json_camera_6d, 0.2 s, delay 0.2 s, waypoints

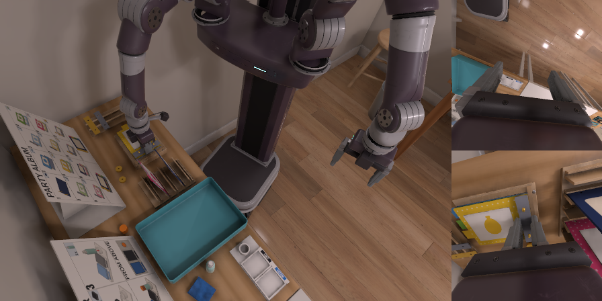R -291 -12 1071, -6 55 84, 62 68 -40, 21. L 337 52 774, -6 55 84, 82 50 -27, 94. Base. Camera 1765, 6 -55 -83
{"right": {"position": [-0.291, -0.012, 1.071], "rotation": [0.785, -0.492, 0.375, 0.617, 0.678, -0.399], "gripper": 0.021}, "left": {"position": [0.337, 0.052, 0.774], "rotation": [0.565, -0.674, 0.477, 0.823, 0.498, -0.271], "gripper": 0.094}, "base": [0.000, 0.000, 0.000]}

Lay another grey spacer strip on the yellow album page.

{"right": {"position": [-0.291, -0.010, 1.075], "rotation": [0.785, -0.493, 0.376, 0.617, 0.677, -0.402], "gripper": 0.000}, "left": {"position": [0.337, 0.051, 0.774], "rotation": [0.565, -0.673, 0.478, 0.823, 0.498, -0.272], "gripper": 0.094}, "base": [0.000, 0.000, 0.000]}
